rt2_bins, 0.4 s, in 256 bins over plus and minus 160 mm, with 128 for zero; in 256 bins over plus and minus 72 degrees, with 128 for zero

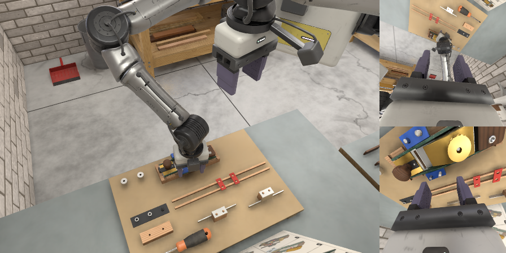R 428 -108 91, 0 -1 -100, -68 73 -1, 56. L 439 -2 502, 0 0 -100, 93 -36 0, 52. Base. Camera 807 115 808, -56 -33 -76, -52 86 0

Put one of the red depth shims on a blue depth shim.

0 115 180 116 129 128 45 102 128 128 128 128 128 128 114 128 128 128
